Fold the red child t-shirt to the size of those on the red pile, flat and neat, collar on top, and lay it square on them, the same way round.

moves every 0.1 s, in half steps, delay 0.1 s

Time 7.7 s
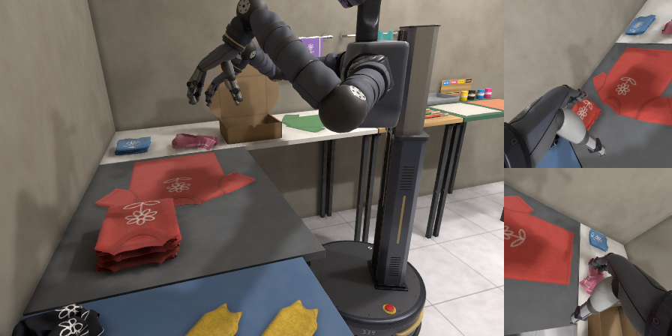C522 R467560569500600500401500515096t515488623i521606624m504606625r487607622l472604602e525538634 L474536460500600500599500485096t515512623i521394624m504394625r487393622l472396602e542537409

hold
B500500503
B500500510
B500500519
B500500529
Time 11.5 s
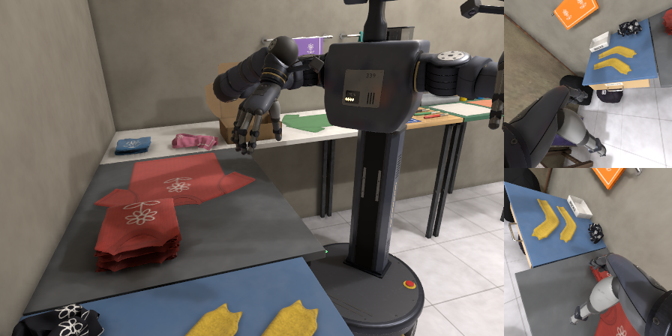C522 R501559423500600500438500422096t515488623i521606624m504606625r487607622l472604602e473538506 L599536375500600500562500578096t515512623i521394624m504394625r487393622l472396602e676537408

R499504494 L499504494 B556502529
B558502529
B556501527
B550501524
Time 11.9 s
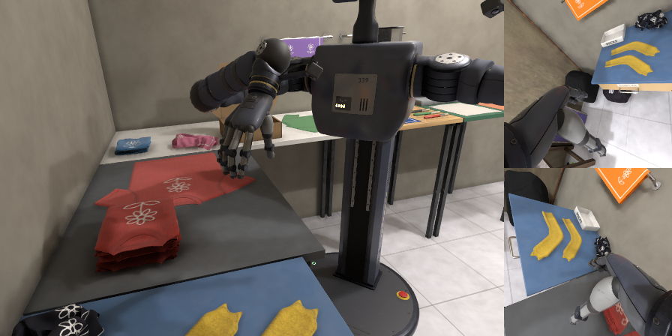C522 R496560394500600500445500417096t515488623i521606624m504606625r487607622l472604602e461538474 L597536354500600500555500583096t515512623i521394624m504394625r487393622l472396602e671537395

B540501521
B528501515
R505494507 B513500506
R502494509 L502494509 B503500497
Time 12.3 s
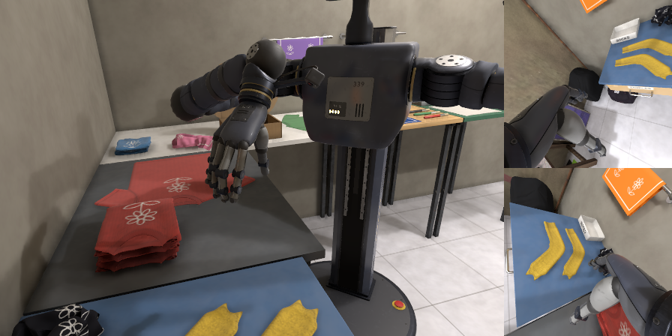C522 R494560378500600501449501414096t515488623i521606624m504606625r487607622l472604602e456538457 L597537343500600501551499586096t515512623i521394624m504394625r487393622l472396602e670537388

B501500486
B503500475
L493502496 B506500464
R495504497 B508500455
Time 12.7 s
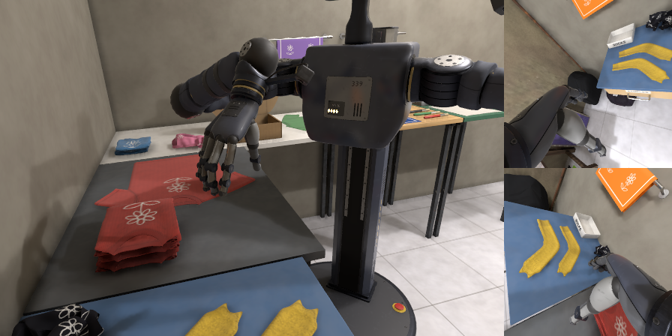C522 R486559384500600500443500418096t515488623i521606624m504606625r487607622l472604602e453538465 L586536342500600500557500582096t515512623i521394624m504394625r487393622l472396602e661537381

B510500446
B510500438
R497498504 L497498504 B511499431
B512499427
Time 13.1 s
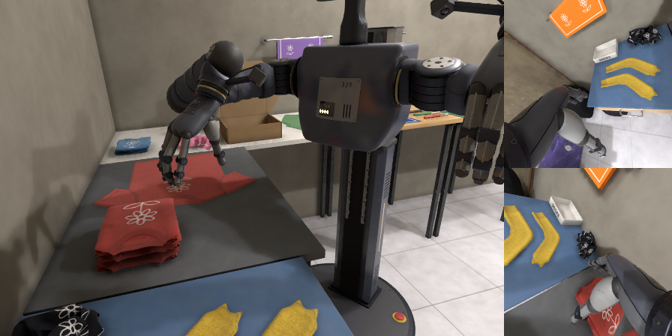C522 R463559400500600500429500430096t515488623i521606624m504606625r487607622l472604602e446538486 L554536340500600500571500570096t515512623i521394624m504394625r487393622l472396602e635537364

B513499425
B513499424
R502500502 B513499424
B513499426
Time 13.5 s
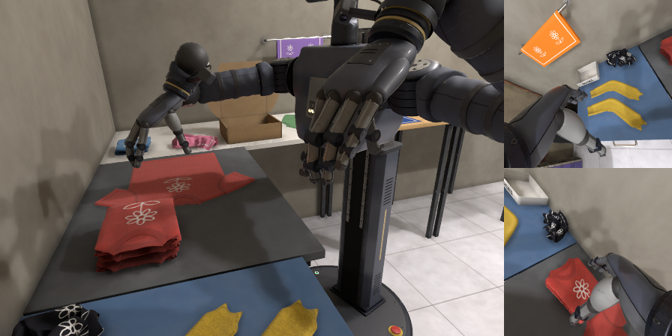C522 R440559424500600500414500448096t515488623i521606624m504606625r487607622l472604602e444538512 L515536345500600500586500552096t515512623i521394624m504394625r487393622l472396602e599537349

B512499430
B511499436
B509500443
B508500452
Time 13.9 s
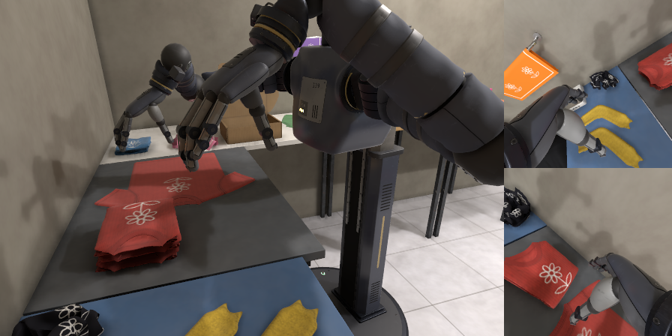C522 R426560449500600500406500467096t515488623i521606624m504606625r487607622l472604602e447538534 L483536356500600500594500533096t515512623i521394624m504394625r487393622l472396602e566537344

R502498498 L504498499 B507500462
B505500472
B503500483
R503498496 L505500497
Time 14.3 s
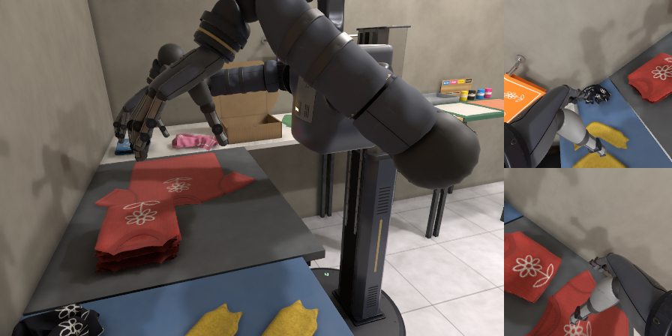C522 R421560462500600500403500475096t515488623i521606624m504606625r487607622l472604602e450538544 L469536364500600500597500524096t515512623i521394624m504394625r487393622l472396602e551537344

hold
hold
hold
hold
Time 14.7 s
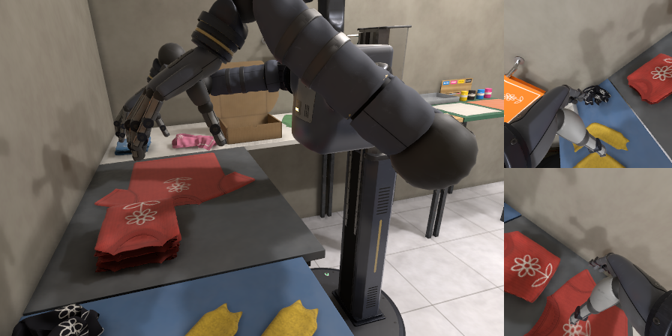C522 R421559461500600500403500475096t515488623i521606624m504606625r487607622l472604602e450538544 L470536363500600500597500525096t515512623i521394624m504394625r487393622l472396602e552537343

hold
hold
Rt500501500i500499500m500499500r500499500 Lt500499500i500501500m500501500r500501500
R500500508t500509501i500491501m500491500r500491500l500493504 L500502508t500491501i500509501m500509500r500509500l500507504
R501500516t500511501i500487501m500488500r500488500l500491505 L498504518t500489501i500513501m500512500r500512500l500509505
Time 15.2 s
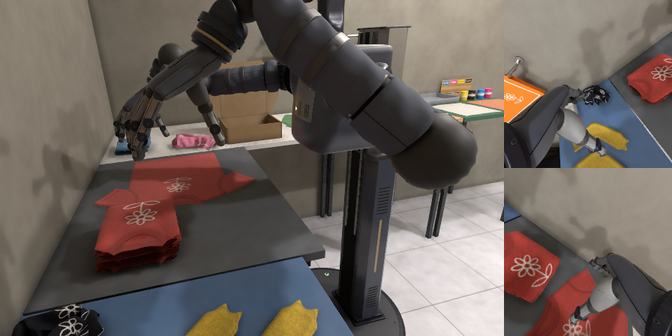C522 R421559461500600500403500475096t515489623i521604625m504606625r487606622l472604602e450538544 L470536363500600500597500525096t515511623i521396625m504394625r488394622l472396602e552537344

R502502521t500515501i500486501m500488500r500488500l501491504 L497506522t500485501i500514501m500512500r500512500l500509504
R503502523t500513500i500488500m500488500r500488500l501490504 L499506524t500487500i500512500m500512500r500512500l501510504
R505502526t500513500i500489500m500488500r500488500l500492503 L499508526t500487500i500511500m500512500r500512500l501508503
R504502529t500506500i500490500m500488500r500488500l500490502 L498510528t500494500i500510500m500512500r500512500l500510502
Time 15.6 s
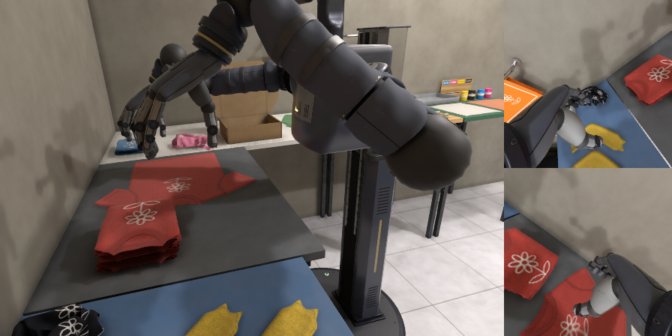C522 R422560466500600500403500475067t515506624i521587626m504590625r488590622l473592608e451538549 L469538368500600500597500525067t515494624i521413626m504411625r488410622l472408608e550537344

R503502533t500505500i500495500m500495500r500495500l500495500 L497512536t500495500i500505500m500505500r500505500l500505500
R504502538t500499500i500500499m500499500r500496500l500496499 L497514542t500501500i500499500m500501500r500504500l500503499
R505504544t500511499i500496499m500498499l500498500 L497516546t500489499i500504499m500502499l500502499
R506506550t500502500i500499500m500497500l500498500 L496518550t500498500i500501500m500503500
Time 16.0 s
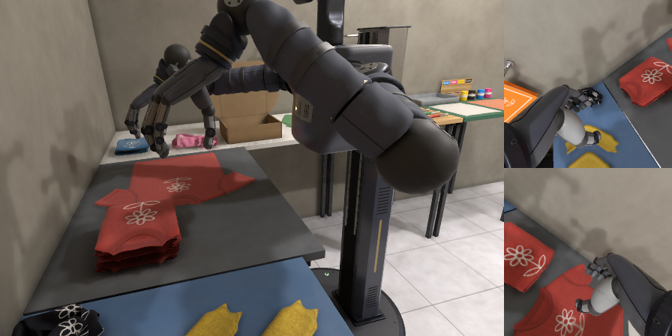C522 R423560474500600500403500475055t515511624i521581625m504582625r488581622l472584609e453539558 L469541377500600500597500525056t515489624i521419626m504418625r488419622l473416609e545539345

R507508555t500510499i500494500m500496500 L496522558t500489499i500507499m500504499
R506510560t500498500i500501500m500499500 L495526564t500502500i500499500m500501500
R507514567i500501500 L494528570e459508510
R508514571m500501500 L494530576m500499501e457498511
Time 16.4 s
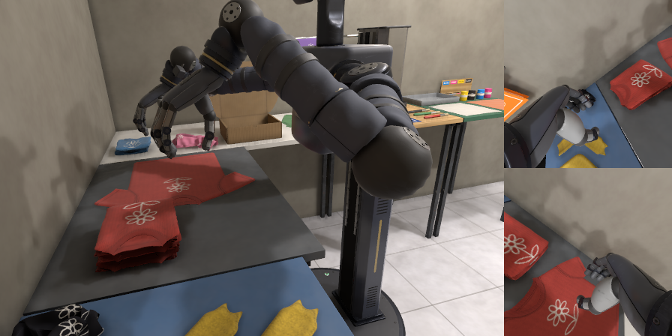C522 R424562487500600500403500475045t515518624i521577625m504579625r488580622l473582609e458541571 L467546390500600500597500525045t515482624i521423625m504421625r488420622l473418609e537541347

R509516575 L494534580e452496515
R510520580 L493538582e445496521
R512522582 L492540586e440492524
R511524584500498500500 L491542590e435488529
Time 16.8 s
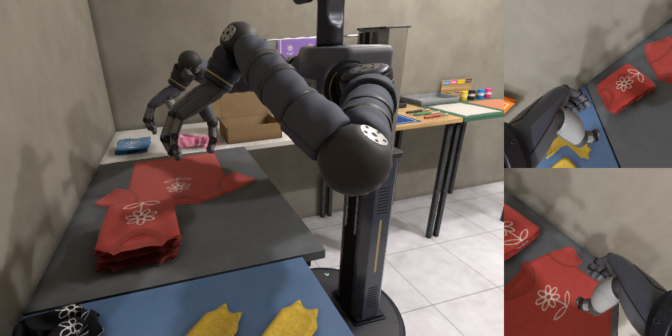C522 R426567504500600500403500475049t515515624i521579625m504579625r488580622l473582609e469542588 L466554408500600500597500525050t515485624i521421625m504420625r488420622l473418609e525540351

R511526586 L491546592e431482537
R511528586 L491548592e427482546
R511528586 L491548590500498500500e426484550
R511530586 L491548590e427480556
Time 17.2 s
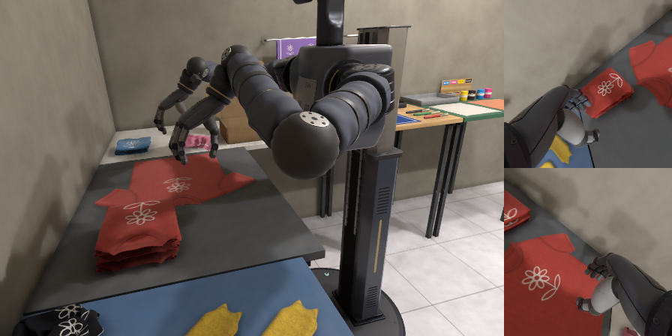C522 R428573523500600500403500474049t515515624i521579625m504579625r488580622l473582609e487539604 L464565428500600500597500525050t515485624i521421625m504420626r488420622l473418609e508536361

R513532586 L491548590e430488563
R515534587 L491550592e430492571
R513536584e583466532 L490550590e437502577
R512538580 L489548583e446516575
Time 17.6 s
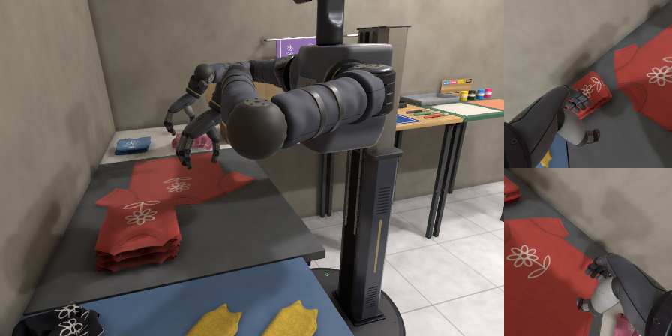C522 R431580542500600500403500474049t515515624i521579625m504579625r488580622l473582609e506532613 L461576449500600499597500526050t515485624i521421625m504420626r488420622l473418609e493534377

R512538572e562458515 L490548578
R512542562 L494550570
R507540553 L494546558
R506540542 L494546548
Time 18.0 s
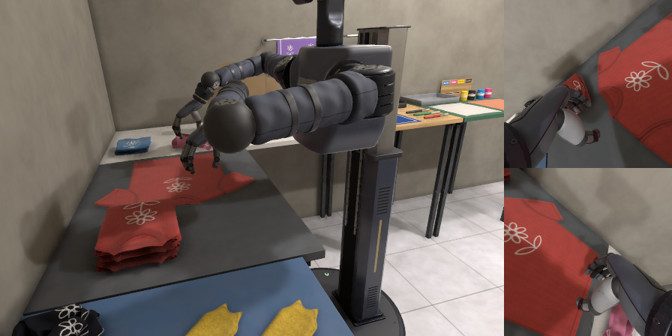C522 R433589557500600500403500474049t515515624i521579625m504579625r488580622l472582609e517525616 L459587465501600499597500526050t515485624i521421625m504420626r488420622l473418609e484540392

R501536533 L494542538
R499536524 L496540530
R500536518 L497538522
R501532515 L498538518
